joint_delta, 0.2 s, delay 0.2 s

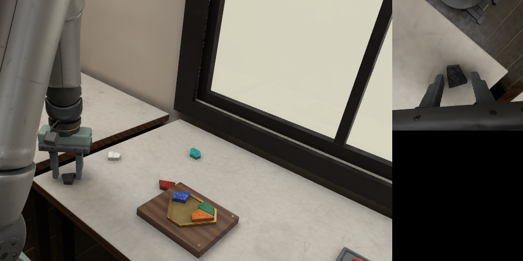R joints -9 18 33 131 -18 35 13, 326 233 20, 0 0 -100, -69 72 0, 44. Torso joints 437. Camera -86 -412 544, 73 51 -45, 62 -78 13

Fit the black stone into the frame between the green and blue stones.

R497502498498499500506482
